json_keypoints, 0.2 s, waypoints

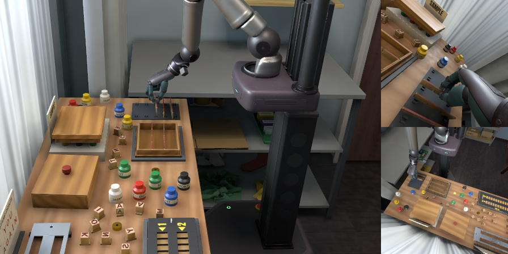R 433 -135 854, 7 0 -100, 100 2 7, 0, tips 15 41 124, 24 54 125, 5 54 125, -10 40 62, -21 39 56. Base. Camera 465 1538 1693, -9 -86 -50, -100 8 5
{"arm": {"points": [424.2, -134.7, 973.3, 423.0, -135.1, 852.8, 442.9, -134.7, 854.3], "thumb": [14.8, 41.2, 124.3], "index": [23.7, 53.8, 125.3], "middle": [5.5, 54.4, 125.2], "ring": [-9.6, 39.9, 62.1], "little": [-20.5, 38.8, 55.7]}, "base": [0.0, 0.0, 0.000]}

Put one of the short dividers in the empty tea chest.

{"arm": {"points": [423.1, -109.1, 1006.8, 421.4, -109.8, 886.4, 441.8, -106.0, 887.9], "thumb": [17.0, 58.7, 117.4], "index": [21.7, 45.0, 121.7], "middle": [5.2, 47.5, 121.8], "ring": [-9.6, 39.9, 59.1], "little": [-19.9, 38.8, 54.4]}, "base": [-0.6, 0.6, 0.000]}
